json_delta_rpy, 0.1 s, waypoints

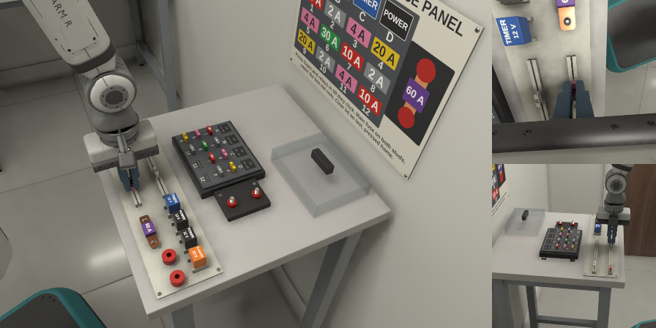R 385 -110 27, 0 0 -100, -95 33 0, 5. Camera 153 -598 626, 51 46 -73, 70 -71 5

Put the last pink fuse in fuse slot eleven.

{"arm": {"position": {"x": 0.0, "y": 0.0, "z": 10.0}, "rotation": {"roll": 0.2, "pitch": 0.2, "yaw": 0.3}, "grip": 0.00}}
